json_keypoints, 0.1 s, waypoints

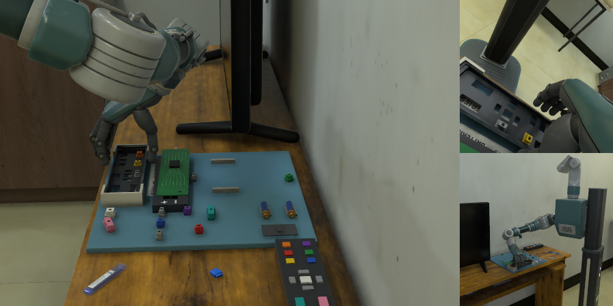R 406 65 39, 1 0 -100, -97 25 -1, 66, tips 15 6 124, 21 87 125, 4 87 125, -13 88 122, -28 90 109. Base. Camera 253 -1047 516, 27 88 -39, 95 -30 -1
{"arm": {"points": [405.2, 64.6, 158.9, 447.9, 54.2, 39.2, 364.5, 75.5, 38.6], "thumb": [15.0, 6.0, 124.3], "index": [20.9, 87.3, 125.4], "middle": [3.7, 86.9, 125.1], "ring": [-12.5, 88.2, 122.1], "little": [-27.8, 89.5, 109.1]}, "base": [0.0, 0.0, 0.000]}

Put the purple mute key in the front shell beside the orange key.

{"arm": {"points": [409.8, 36.5, 188.5, 450.1, 17.8, 69.0, 373.0, 55.7, 67.9], "thumb": [15.1, 5.7, 124.3], "index": [20.9, 87.5, 125.4], "middle": [3.7, 86.8, 125.1], "ring": [-12.5, 88.5, 122.1], "little": [-27.7, 89.5, 109.2]}, "base": [0.2, 0.1, -0.001]}
